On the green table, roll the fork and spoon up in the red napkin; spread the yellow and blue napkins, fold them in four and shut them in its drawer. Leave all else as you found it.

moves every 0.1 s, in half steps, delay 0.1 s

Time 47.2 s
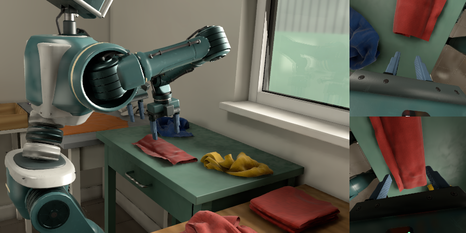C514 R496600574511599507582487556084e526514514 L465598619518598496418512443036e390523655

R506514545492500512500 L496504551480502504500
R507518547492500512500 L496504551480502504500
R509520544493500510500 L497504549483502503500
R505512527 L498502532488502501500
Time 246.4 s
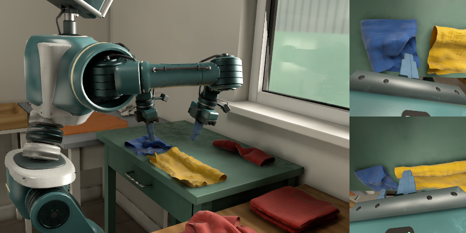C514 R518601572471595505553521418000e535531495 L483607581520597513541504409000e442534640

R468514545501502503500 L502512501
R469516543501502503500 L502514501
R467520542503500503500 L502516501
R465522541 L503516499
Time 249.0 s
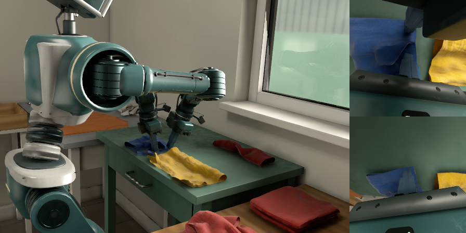C514 R498617592466594508552526418000e528543517 L486618581520597513541504409000e443541639

L497504497502504501500
L494504495502508501500
L491504491502508501500
L489504490501508503500
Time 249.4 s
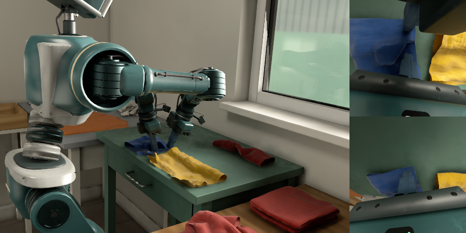C514 R498617592466594508552526418000e528543517 L485618580520597513538505407000e444541638

L487504490501510503500
L488504492501510503500
L488504492503510503500
L489504490503510503500e510492492
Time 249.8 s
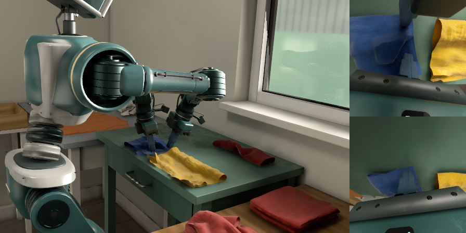C514 R498617592466594508552526418000e528543517 L483618579520597513531507405000e445541638

L487504490501510503500
L487504490501510503500
L489504490501510503500
L489504490501510503500
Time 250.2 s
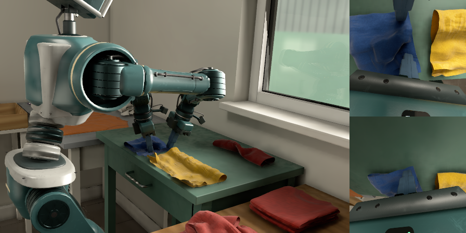C514 R498617592466594508552526418000e528543517 L481618577520597513525508403000e446539637

L489504490501510503500
L487504490503510503500
L489504490503510503500
L488504492502510501500
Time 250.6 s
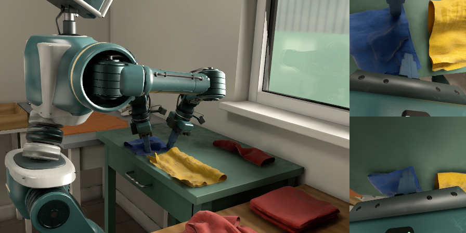C514 R498617592466594508552526418000e528543517 L479618575520597514518510402000e447539635

hold
L495504497
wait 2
L495504496
L494504495
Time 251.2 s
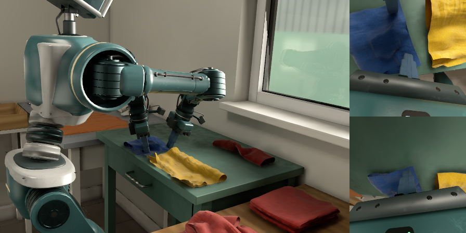C514 R498617592466594508552526418000e528543517 L478618574521597513515510402000e447539635

L493504492
L493504492
hold
hold
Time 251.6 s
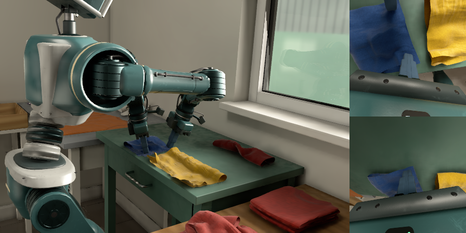C514 R498617592466594508552526418000e528543517 L477618573521597513515510402000e448540635

hold
R501500498 L496496498
R501492498 L496488498
R500480500 L498478499
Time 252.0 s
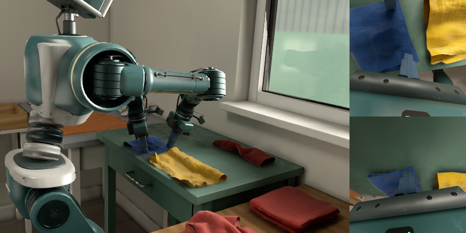C514 R498616592466594507552525418000e528542517 L477617573520597513515510402000e448539635

R503470499501500498500 L497468501499498502500
R517456486500492491500 L486454511496494505500
R536446470499486482500 L476444524491490509500
R550446455499482478500 L465440539489486510500e440458545
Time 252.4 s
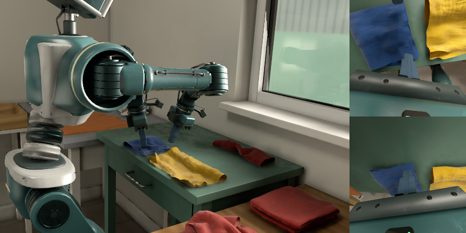C514 R502608589472596506557522421000e530536514 L474608575516598511519508402000e443534639

R555456444498480479540 L461446546490486511538
R552472440500472485500e515464449 L464462545492488507500
R542488442502466490500 L469480539496490505500
R539496445503462495500 L474488537498492504500
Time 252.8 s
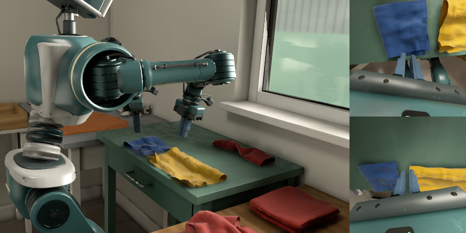C514 R512601577482598503573515434018e533528504 L467599584511599507527504404021e429528647

R537498444503462495500 L474490537498492504500
R537500444501462494500 L474490537497492503500
R536500446501462494500 L475490535497492503500
R536498446503462495500 L477490536498492504500
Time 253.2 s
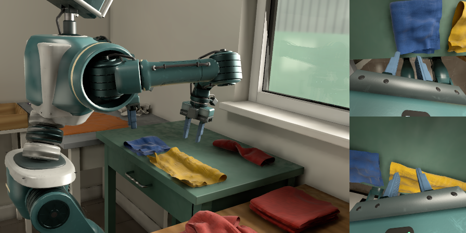C514 R519601567486599500588513454040e534528496 L462597591508600505532502405038e421528651

R536498446503462495500 L480492535497492505500
R534498445503462495500 L480494535497492505500
R533500447501462494500 L480494535498492504500
R532500444501462494500 L479496532497492503500
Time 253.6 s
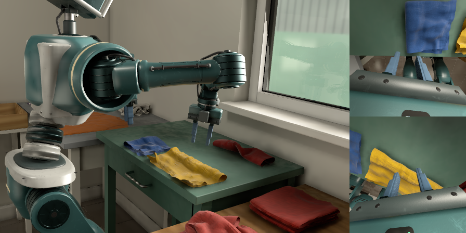C514 R527600556490599499597510480040e535528485 L458595598505600504537502407038e410528654

R530500444503462495500 L481496531497492503500
R530500445503462495500e494492446 L484496530498492504500
R530500445503462495500 L487496529498492504500e463496503
R530498445503462495500 L487498529497492503500
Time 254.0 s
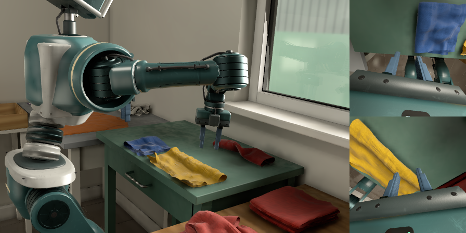C514 R533600544494600498600506508040e535527474 L454595605503600502542501409038e400529656

R529500443503462495500 L487498527497492503500
R524500443501462494500 L491498524498492504500
R523500447501464494500 L494498523498492504500
R515500467502476496500 L495500515
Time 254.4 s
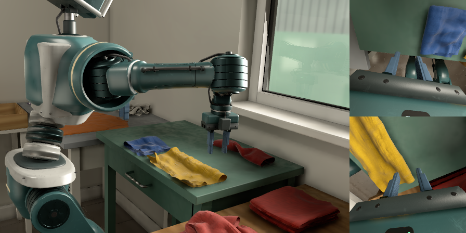C514 R539600533499600499594501535040e532527462 L452594610500600500547500412038e393529656

R506500487
R500500500
hold
R499504497500500500516
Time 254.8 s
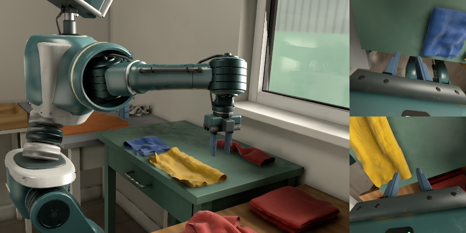C514 R540600530500600500591500541040e531528457 L451594612500600500549500413038e391529656

R495518482500492500500
R489536466500482500500
R491542463500476500500
R492540470500476500500
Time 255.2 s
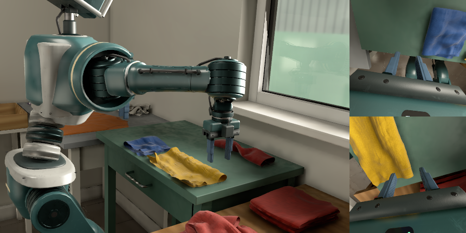C514 R538606524500600500586500551056e529531453 L451594612500600500549500413038e391529656

R495536482
R498532490
R501530494500500500500
R501528494
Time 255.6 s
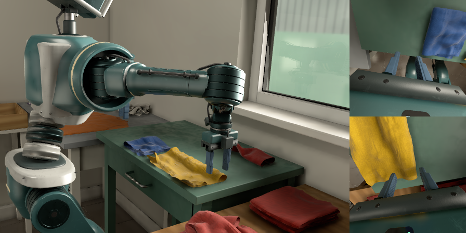C514 R538613522500600500583500556056e529533451 L451594612500600500549500413038e391529656

R499524497
R499520497
R500512500
hold
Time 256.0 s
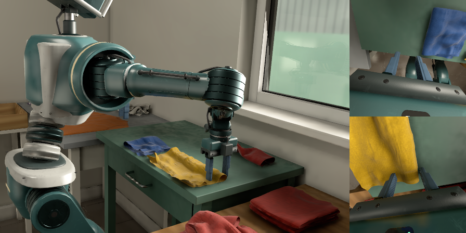C514 R538617521500600500583500556056e529535452 L451594612500600500549500413038e391529656

hold
hold
R500500500500500500492
hold
hold
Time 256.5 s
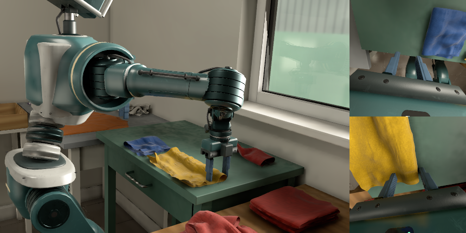C514 R538617521500600500583500556048e529535452 L451594612500600500549500413038e391529656

hold
R500500500500500500490
R500500500500500500490
hold
